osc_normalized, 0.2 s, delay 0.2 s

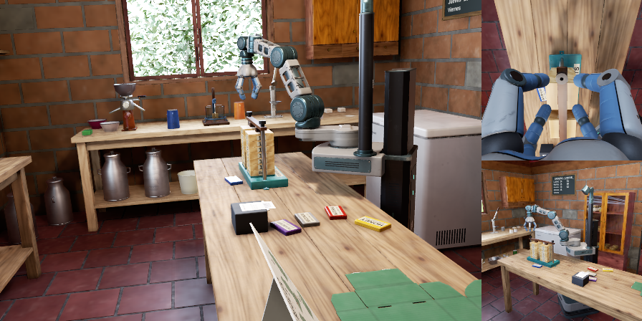R 599 -131 385, 0 0 -100, -99 16 0, 62, tips 0 -41 157, 40 0 157, 0 40 157, -41 0 157. Base. Camera -449 1861 567, 48 -85 -22, -88 -48 -5

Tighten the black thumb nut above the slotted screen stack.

done
